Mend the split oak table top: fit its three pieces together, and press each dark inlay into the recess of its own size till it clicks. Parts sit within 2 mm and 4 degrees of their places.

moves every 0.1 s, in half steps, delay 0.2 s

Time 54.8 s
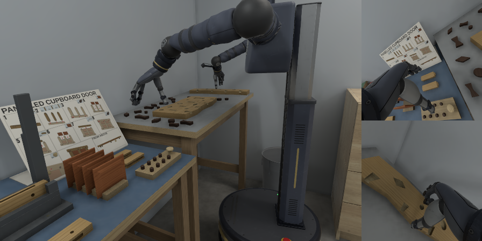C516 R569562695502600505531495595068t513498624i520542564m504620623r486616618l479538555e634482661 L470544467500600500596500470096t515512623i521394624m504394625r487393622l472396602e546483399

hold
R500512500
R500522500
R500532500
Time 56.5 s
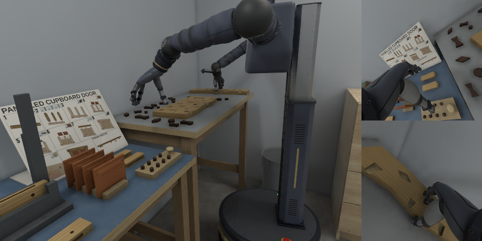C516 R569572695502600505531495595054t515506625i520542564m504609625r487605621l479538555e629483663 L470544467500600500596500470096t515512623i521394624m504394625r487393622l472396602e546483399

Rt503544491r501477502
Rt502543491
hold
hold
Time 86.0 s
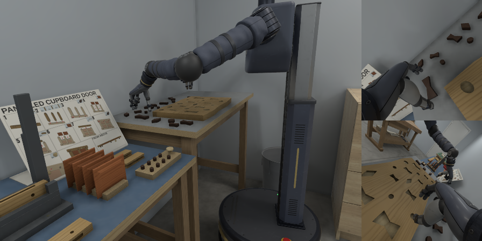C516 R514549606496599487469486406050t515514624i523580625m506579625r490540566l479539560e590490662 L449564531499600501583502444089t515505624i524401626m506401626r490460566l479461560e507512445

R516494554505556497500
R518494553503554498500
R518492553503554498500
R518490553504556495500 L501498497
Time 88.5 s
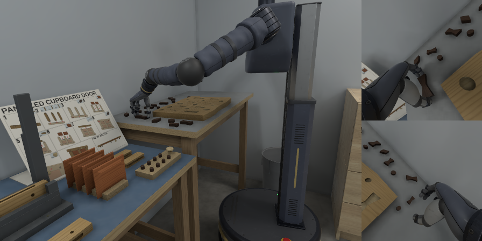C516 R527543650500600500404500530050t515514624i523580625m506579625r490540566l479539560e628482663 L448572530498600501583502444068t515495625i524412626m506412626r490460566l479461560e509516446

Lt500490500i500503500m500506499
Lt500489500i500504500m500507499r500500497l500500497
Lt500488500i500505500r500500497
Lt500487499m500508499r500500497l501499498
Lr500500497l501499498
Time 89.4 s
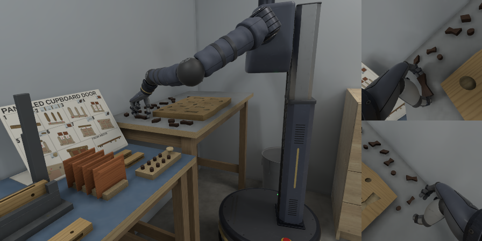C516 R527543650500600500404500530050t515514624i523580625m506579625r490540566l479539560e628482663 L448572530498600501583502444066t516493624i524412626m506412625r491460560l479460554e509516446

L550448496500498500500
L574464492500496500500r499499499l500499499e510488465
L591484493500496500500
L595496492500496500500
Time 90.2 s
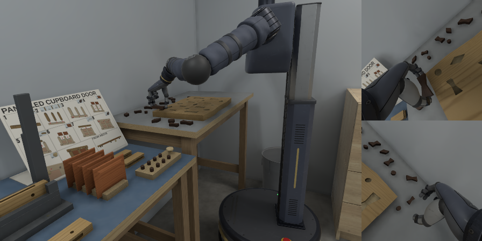C516 R527543650500600500404500529050t515514624i523580625m506579625r490540566l479539560e628482663 L474560528497600501585503448066t515493624i524412626m506412625r490458557l478458551e514514435

L594500491500496500500
L594500491501496497500
L593504492501496497500
L566508495
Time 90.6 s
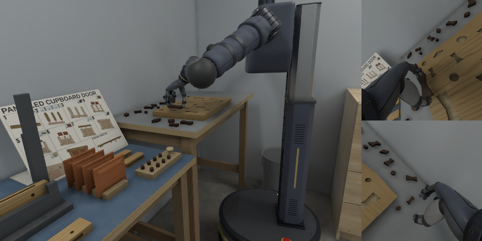C516 R527543650500600500404500530050t515514624i523580625m506579625r490540566l479539560e628482663 L495560526496600501587504451066t515493624i524412626m506412625r490458556l478458551e517517432

L537512498499498498500
L516508499
L504502499
hold
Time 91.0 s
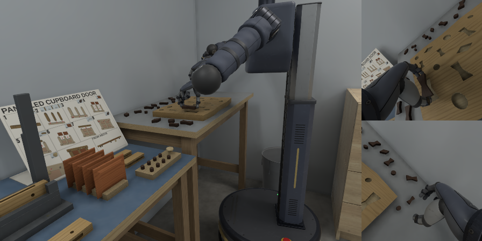C516 R527543650500600500404500530050t515514624i523580625m506579625r490540566l479539560e628482663 L510562525498600502588503453066t515493624i524412626m506412625r490458556l478458551e521522432

hold
L502510499
L503518498
L503518498
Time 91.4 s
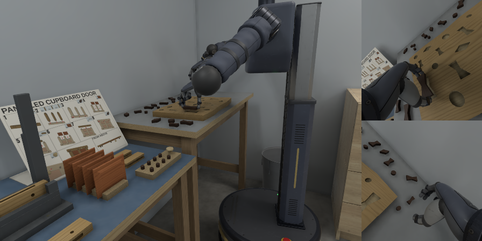C516 R527543650500600500404500529050t515514624i523580625m506579625r490540566l479539560e628482663 L510562525498600501588503453066t515493624i524412626m506412625r490458556l478458551e521523432

L502512499
L500508500
L499506498
hold
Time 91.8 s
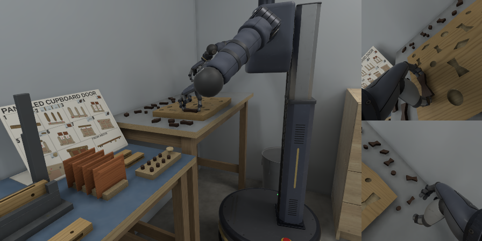C516 R527543650500600500404500529050t515514624i523580625m506579625r490540566l479539560e628482663 L511566524498600501588502453066t515493624i524412626m506412625r490458556l478458551e522524432

L500500500
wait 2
Lt499490500i500503500m500506500
L500498500t500497500i500501500m500502500
L500496500t500501500i500499500m500499500e494494502
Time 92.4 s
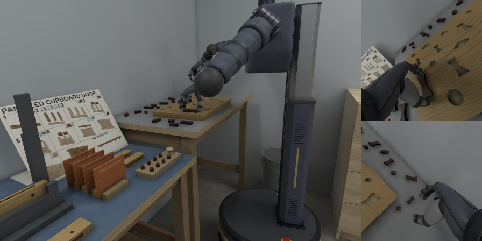C516 R527543650500600500404500530050t515514624i523580625m506579625r490540566l479539560e628482663 L511566524498600501588502453066t515493624i524412626m506412625r490458556l478458551e522524431

L500494500t500502500i500498500m500498500
L494482502501500504500t500503500i500497500m500497500
L483472507502500506500t500504500i500496500m500496500
L457478519505500508500t500506500i500495500m500495500r500501502l500501501
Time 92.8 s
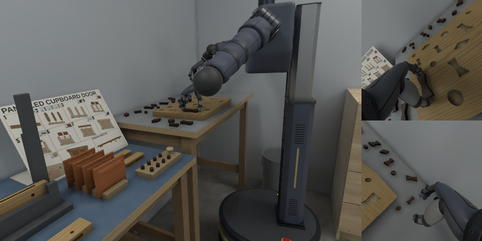C516 R527543650500600500404500529050t515514624i523580625m506579625r490540566l479539560e628482663 L511565524498600501588503453070t515495624i524410626m506410625r490458556l478458551e521523432

L437492527507500510500t500505500i500497500r500502506l500502505
L448510520504500509500r500500505l500501504
L473524510t500493502r500500503l500501502
L491528504t501490502r500500502l500500502
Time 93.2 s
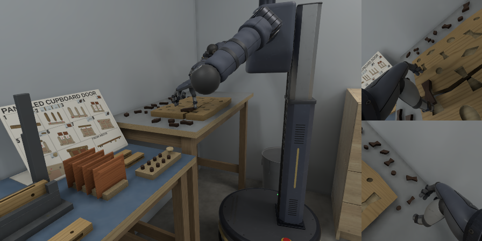C516 R528543650500600500404500529050t515514624i523580625m506579625r490540566l479539560e628482663 L502561528492600504588509453089t515509623i524406626m506405625r490459560l478460554e519522433

L497522502t501487502r500500502
Lt502485502r500500502l501500502
Lt502486502r500500502l501500502
Lt500492501r500500502
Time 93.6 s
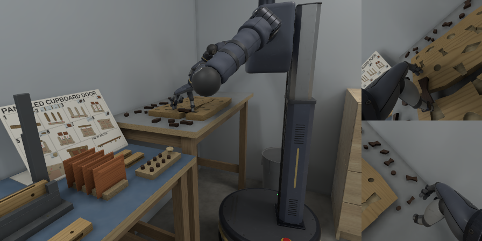C516 R527543650500600500404500530050t515514624i523580625m506579625r490540566l479539560e628482663 L500566528491599504588510453084t514505624i524406626m506405625r490459563l478460557e520524433

Lt499496500
Lt499501500r500501501l500500501
Lt499505500r500501501
L500500500498502497500t499506500
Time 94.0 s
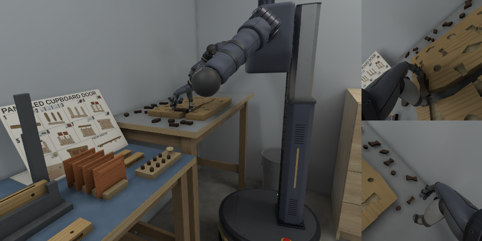C516 R527543651500600500404500530050t515514624i523580625m506579625r490540566l479539560e628482663 L500566529490599505588511453074t516494625i524406626m506405625r490459565l479460559e520524434

L497498499496506491500t499507499e488484500
L496496498495508489500t498507499
L496496498495512492500t498505499
L498496497497510495500t497503499
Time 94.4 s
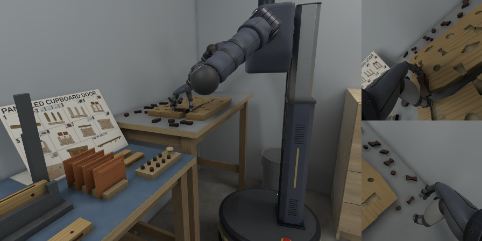C516 R527543651500600500404500530050t515514624i523580625m506579625r490540566l479539560e628482663 L500566529495600503587506451080t517500625i524406626m506405625r490460566l478460559e519523434

Lt500499500
hold
hold
Lt500495500i500502500m500504500
L500500500t500495500i500503500m500505500
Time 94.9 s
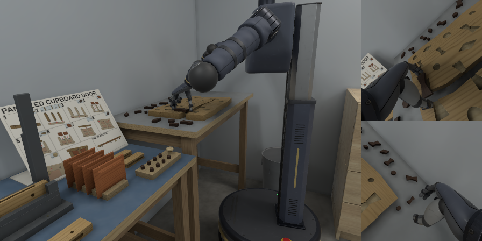C516 R527543650500600500404500529050t515514624i523580625m506579625r490540566l479539560e628482663 L500565528498600501584502446082t515502624i524406626m506405625r490460566l478460559e518520433

Lt500495500i500503500m500505500
Lt500495500i500503500m500505500
Li500503500
Lt500497500i500503500
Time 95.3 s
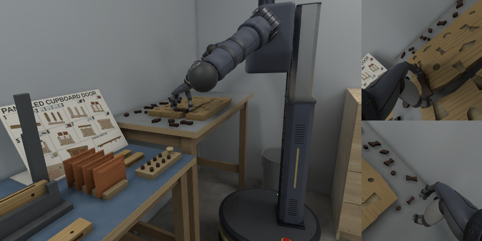C516 R527543650500600500404500530050t515514624i523580625m506579625r490540566l479539560e628482663 L500565528498600501584502446072t515497624i524409626m506410625r490460566l478460559e518520433

Lt500501500i500503500m501500500
Lt500497500i500499500m500502500
Lt500491500i500501500m500504499r500500498l500500498
Lt501485500i500504500m500507499r500500497
Lr500500497l501500497
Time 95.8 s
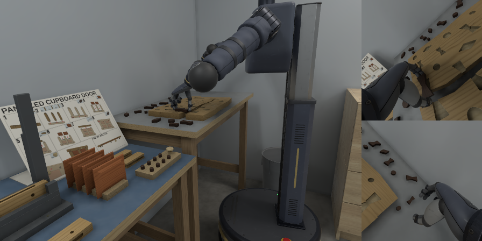C516 R527543650500600500404500530050t515514624i523580625m506579625r490540566l479539560e628482663 L500565528498600501584502446069t515495624i524412626m507412625r490460566l478460559e518520433

Li500506500m500509499r500500497
Lt501487499r500500497l501499498
Lr500500497l500499498
Li499505500r500500497l500500498
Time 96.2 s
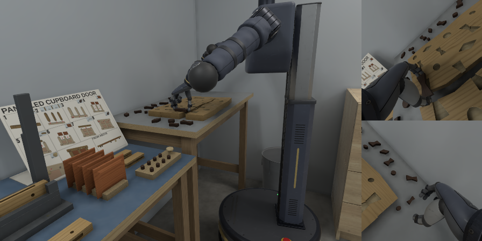C516 R527543650500600500404500530050t515514624i523580625m506579625r490540566l479539560e628482663 L500565528498600501584502446066t515493625i524412626m507412625r490460563l479460556e518520433

Lr500500497l500500498
hold
R501500494 L500496500t500488500i500504500m499507500r500499498l500499498
R504504473501488502500 L498476497t500489500
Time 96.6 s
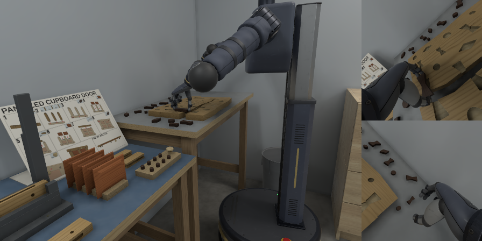C516 R527543650500600500404500530050t515514624i523580625m506579625r490540566l479539560e628482663 L500565528498600501584502446065t515493624i524412626m507413625r490460559l479460554e518520433

R508506450501472504500 L491456487l500499498
R513510422501458504500 L476454456t500488500r499499499
R516512401502448506500 L459462426t500487500i500505500m500508499
R517514391500442507500 L448478410500498500500r500498499
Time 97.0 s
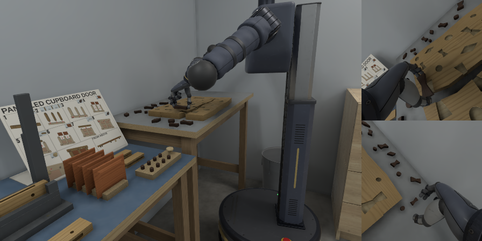C516 R528544645498600500402498520050t515514624i523580625m506579625r490540566l479539560e629482663 L499560527498600501584503446066t515493624i524412626m506413626r491459557l478459552e517518432

R517514391497442507500 L446490406e546436424
R516516394497444507500 L446498406500498500500e549436432
R516518396497444507500 L446500406500496500500
R516518396496442505500 L446502406
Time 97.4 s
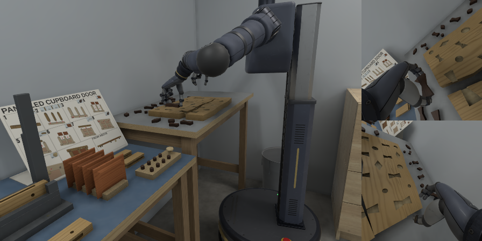C516 R532547622494600499403494478050t515514624i523580625m506579625r490540566l479539560e628483663 L488555509498600501585503447066t515493625i524412625m506413625r490457556l478458551e525505416

R515516395494442506500e441506508 L448500410500498500500
R515516395494444506500 L458500429500498500500
R514514397494444506500 L472500454
R516518396495442503500 L486500478
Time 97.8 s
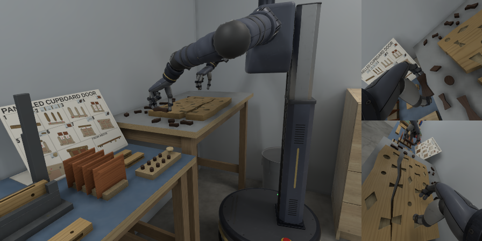C516 R535551598491599493422488439050t515514624i523580625m506579625r490540566l479539560e618485664 L476555489498600501586503449066t515493625i524412625m506413625r490457556l478458551e536494405

R516516396495442503500
R515514395492444503500
R515512395492444503500
R513514396494444502500
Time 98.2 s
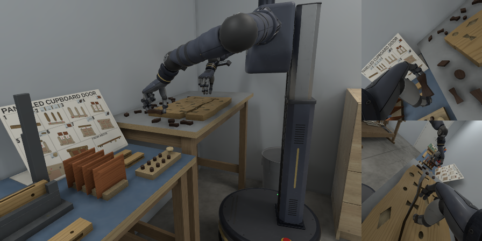C516 R538555575492599486456484412050t515514624i523580625m506579625r490540566l479539560e599490663 L473555482498600501586503449066t515493625i524412625m506413625r490457556l478458551e538491403

R513520403494448502500e392532449
R508530435494464502500 Lt499486499
R505532471497482499500
R503520493
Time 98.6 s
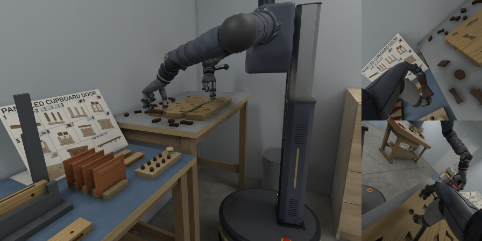C516 R542558552499598479495479402050t515514624i523580625m506579625r490540566l479539560e575497655 L472555482498600501586503449066t515493625i524412625m506413625r490457556l478458551e538491403

R503506501
hold
hold
R497510499
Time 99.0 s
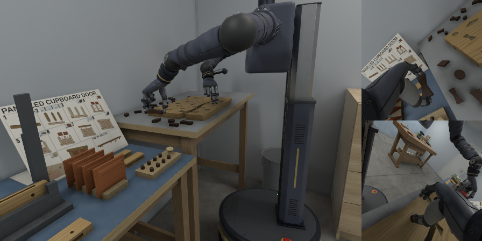C516 R542563548501597478503478403050t515514624i523580625m506579625r490540566l479539560e570500651 L473555482498600501586503449065t514493624i524412625m506413625r490457556l478458551e538491403

R499518498
R500518500
R500514500
R496508501
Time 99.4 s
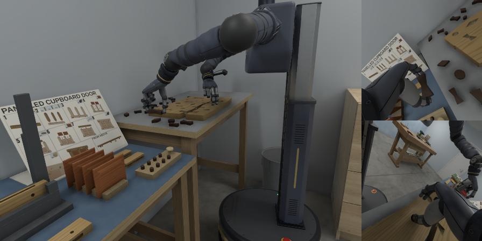C516 R542565548501597478503478403050t515514624i523580625m506579625r490540566l479539560e570502651 L473555482498600501586503449065t514493624i524412625m506413625r490457556l478458551e538491403

R491502501
R485502503
R482502502
R479502502t496498500
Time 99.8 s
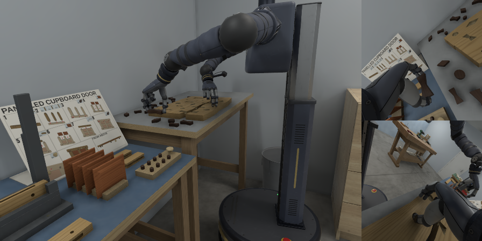C516 R541566548501597478503478403049t516515624i523580625m506579625r490540566l479539560e570503650 L473555482497600501586503449065t514493624i524412625m506413625r490457556l478458551e538491403

R481502500t493498500
R486502500t491497500
Rt490497500
Rt489497499 Lt501487499
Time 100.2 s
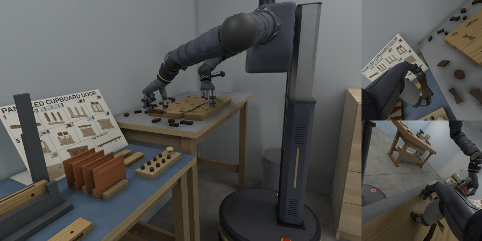C516 R539566548501598478502478403048t521516624i523580625m506579625r490540566l479539560e569503650 L473555482497600501586503449065t514493624i524412625m506413625r490457556l478458551e538491403

Rt489497499
Rt489497499
Lt501488500i500504500m500507499
Rt491496500 Lt501490500i500503500m500506499
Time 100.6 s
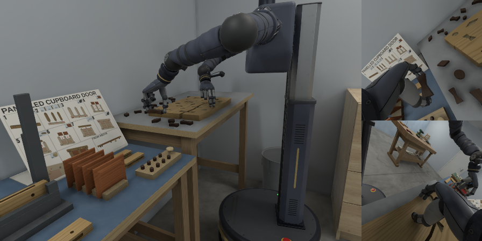C516 R538567548501598478502478403049t517515624i523580625m506579625r490540566l479539560e569503649 L473555482497600501586503449065t515493624i524412625m506413625r490457556l478458551e538491403

Lt500492500i500502500m500505499
Lr499500500
Lt500491500i500503500m500506499
Rt495496500 Lt500490500
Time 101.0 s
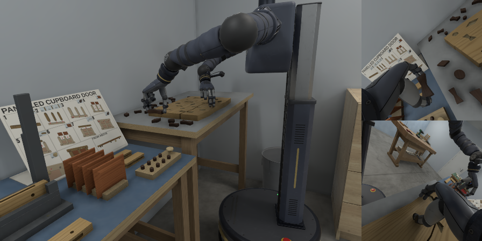C516 R538566548501597478502478403049t513515624i523580625m506579625r490540566l479539560e569503649 L473555482497600501586503449066t515493624i524412625m506413625r490457556l478458551e538491403

R495502503 Lt500489500i500504501
R492502503t496496500
R491502504 Lt500488500i499504500m500507500
R491502504 Lt500487500i499505500
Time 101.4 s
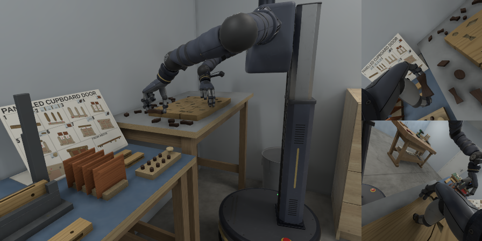C516 R538566548501597478503478403049t513515625i523580625m506579625r490540566l479539560e569503649 L473555482497600501586503449066t515493624i524412626m506413625r490457556l478458551e538491403

Rt496495499 Lm500508499
R495502503
Lt500487499
Rt497495500 Li500505500
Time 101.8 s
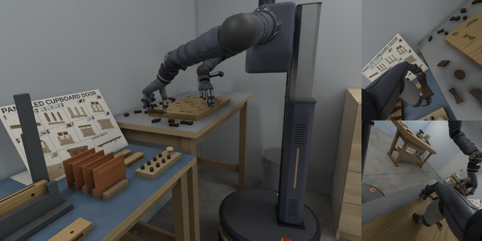C516 R537566548501597478503478403049t514515624i523580625m506579625r490540566l479539560e569503649 L473555482497600501586503449066t515493625i523412626m506413625r490457556l478458551e538491403

hold
Rt497495500
R501500502
R503496501t498495500
R501488502
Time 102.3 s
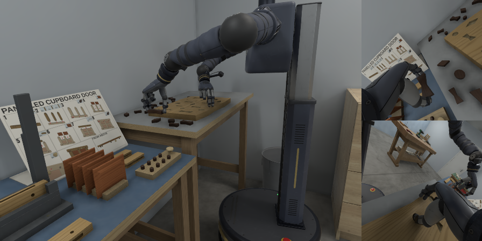C516 R537566548501597478503478403050t514515624i523580625m506579625r490540566l479539560e569503649 L473555482498600501586503449065t515493624i523412626m506413625r490457556l478458551e538491403

R494480506498498501500
R481474515500490500500t499497500
R464476526501482502500t500498500
R444484539500472500500t502503500e477496487
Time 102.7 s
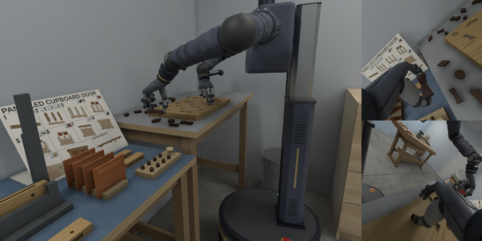C516 R536563549501597477504477403053t513511624i523580625m506579625r490540566l479539560e569502650 L473555482498600501586503449065t515493624i523412626m506413625r490457556l478458551e538491403

R430494550500464500500t502504500e465500475
R424496555500460500500t502504500e456504466
R425500554500460500500e449504459
R425500554500462500500e445502452
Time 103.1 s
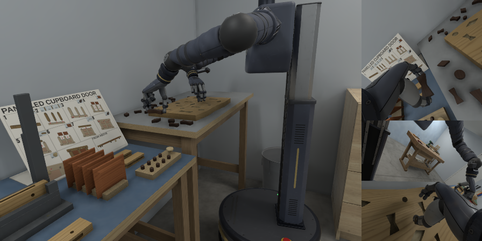C516 R523560559506597478526478406052t514513624i523580625m506579625r490540566l479539560e565502647 L472555482497600501586503449065t515493624i523412626m506413625r490457556l478458551e538491403

R425502554503462501500e439496444
R426504555503460501500e435492433
R436506549503464501500e441494431
R456512531503476501500e458500444
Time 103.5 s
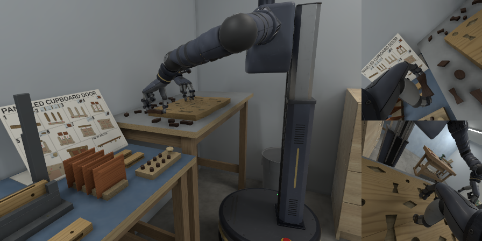C516 R507560571512597480553477418050t515514624i523580625m506579625r490540566l479539560e553502637 L473555482498600501586503449065t515493624i523412626m506413625r490457556l478458551e538491403

R478518517503488501500e477504465 Lt499486499
R494524509e491508482
R502524506
R502518503 Lt500487500
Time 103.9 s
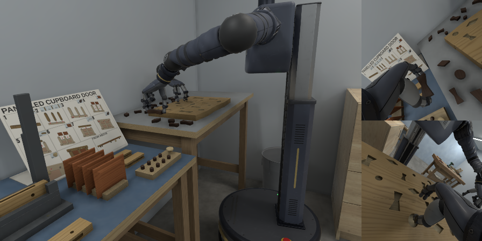C516 R499563577515597483564477427050t515514624i523580625m506579625r490540566l479539560e544502625 L472555482498600501586503449065t515493624i523412626m506413625r490457556l478458551e538491403

R503512505
R505504504 Lt500488500i500504500m500507499
R505502504 Lt500487499m500508499
hold
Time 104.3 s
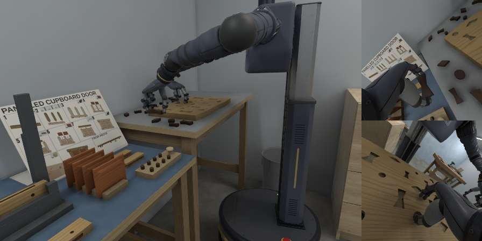C516 R500566578515597483564478427050t514514624i523580625m506579625r490540566l479539560e544504625 L473555482498600501586503449066t514493624i523412626m506413625r490457556l478458551e538491403

Li500505500
Lt501487500
Lt501488500i500504500m500507499
Rt502499501 Lt501490500i500503500m500506500
Lt501489500
Lt500487499i500504500m500508499
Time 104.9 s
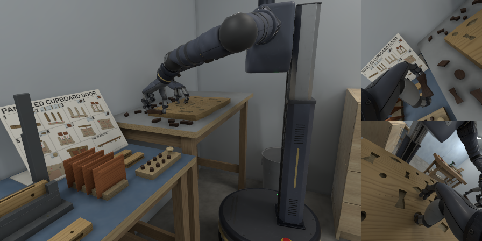C516 R500566578515598483565478427050t514515624i523580625m506579625r490540566l479539560e544504625 L473555482498600501586503449066t514493624i524413626m506413625r490457556l478458551e538491403

R501502502 Lt500486499i500506500m500509499
hold
Lt500488500i500505500m500507499
Rt502498500 Lt501490500i499503500m499506499
Rt503498500 Lt501493500i499502500m499505499
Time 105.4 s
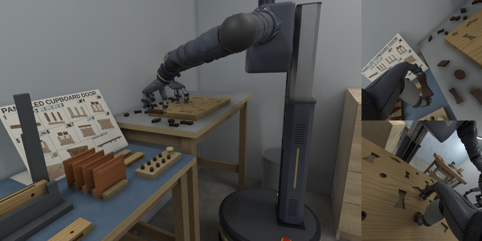C516 R500566578514598483565478427049t514515625i523580625m506579625r490540566l479539560e544504625 L473555482498600501586503449065t515493624i524412626m507413625r490457556l478458551e538491403

R504502502 Lt501492500r500500501l500500501
Lt500489500i500504500m500506500
Lt500487499i500505500m500508499
Lr500499499
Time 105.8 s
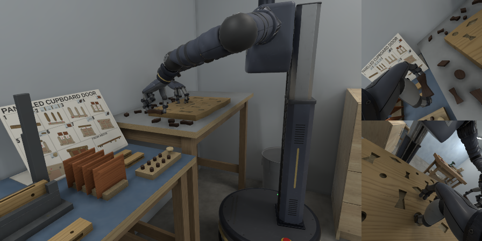C516 R500566578514598483565478427050t514514625i523580625m506579625r490540566l479539560e545504626 L473555482498600501586503449066t515494624i523412625m506413625r490457557l478458551e538491403

Lt500488500l501500499
Lt499491500i500503500m500506500
Lt499494500i500501500m500504500l501500500
Lr500501501l500501501
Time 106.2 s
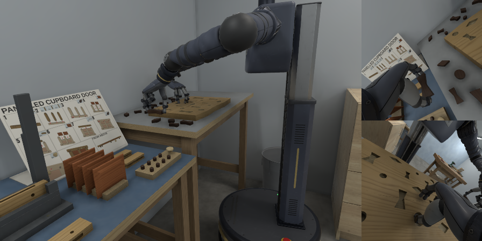C516 R500566578514598483565478427050t514514625i523580625m506579625r490540566l479539560e545504626 L473555482498600501586503449066t515493624i523412625m506413625r490457556l478458551e538491403

R502502503t504498500 Lt500492500i500502500m500505499r500501502l500501502
Lt500489500i500504500m500507499r500500501l500500501
Lr500500499
Ll500499499
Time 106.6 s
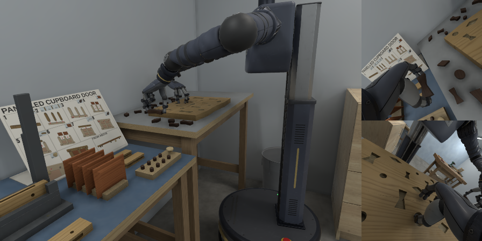C516 R500566578514598483565478427050t514514624i523580625m506579625r490540566l479539560e545504626 L473555482498600501586503449066t515494624i524412625m506413625r490458558l478459552e538491403

Lt500491500m500506500r500500499
Li500502500
Rt504499500 Lt500492500l501500500
hold
Lt500491500i500503500m500506499
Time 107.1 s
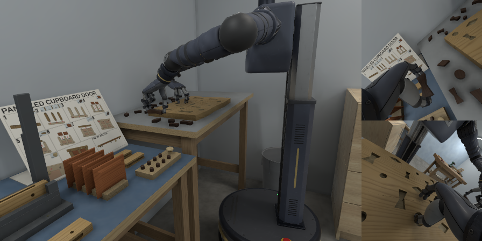C516 R500566578514598483565478427050t514514624i523580625m506579625r490540566l479539560e545504626 L473555482498600501586503449066t515494624i524412625m506413626r490458556l478458551e538491403

hold
Rt505499500
hold
Lt500492500i500502500m500505499
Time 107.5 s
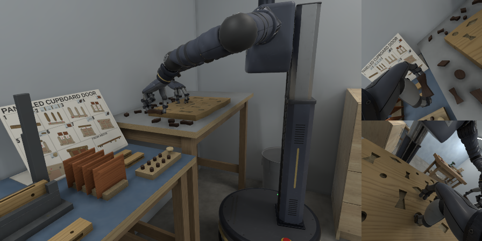C516 R500566578514598483565478427050t515514624i523580625m506579625r490540566l479539560e545504626 L473555482498600501586503449066t515494624i524412625m506413625r490457556l478458551e538491403

R503500505 Lr500500501l500501501
Lt500493500
Lt500492500m500505500
Rt504499501
R501502502500500500500
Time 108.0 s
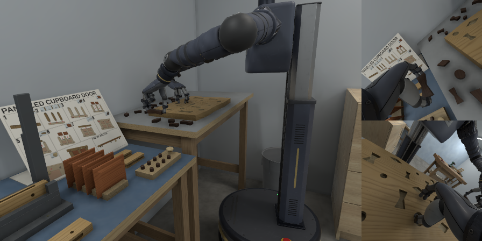C516 R500566578515598483565478427050t516514624i523580625m506579625r490540566l479539560e545504626 L472555482498600501586503449066t515494624i524412625m506413625r490458557l478459552e538491403

Lt500491500i500503500m500506499
Rt503499500
R500502500t502499500 Lr500500499
R494502494 Lt500492500m500505500
